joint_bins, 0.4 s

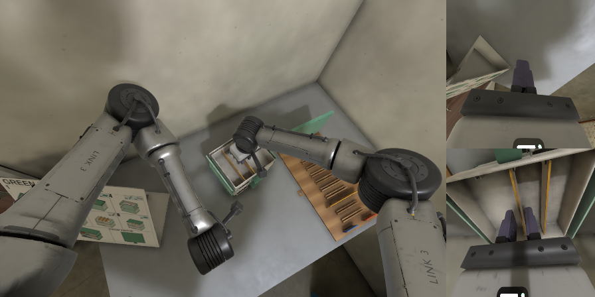R joints 76 8 -109 80 79 -68 24, 497 29 143, 0 0 -100, -80 61 0, 19. L joints 76 12 -120 139 56 -94 95, 223 70 199, 15 19 -97, -60 -77 -24, 0. Torso joints 589. Base. Head 17 66. Camera 217 18 815, 39 12 -91, 30 -95 0

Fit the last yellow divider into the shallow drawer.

144 160 119 178 125 130 108 82 128 128 128 128 128 128 128 0 128 128 128 128 128 128
